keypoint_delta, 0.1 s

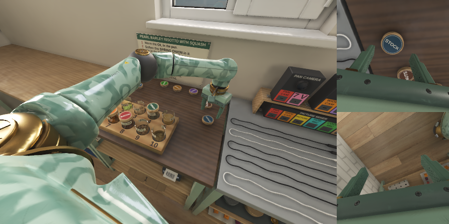R 422 584 -519, 1 100 0, -77 1 64, 110. L 201 422 424, 0 100 1, -70 0 71, 73. Base. Head 40 45. Camera 1312, 0 71 71, 100 0 0

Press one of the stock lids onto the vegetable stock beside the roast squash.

L500510499501499501500499500 B500500500
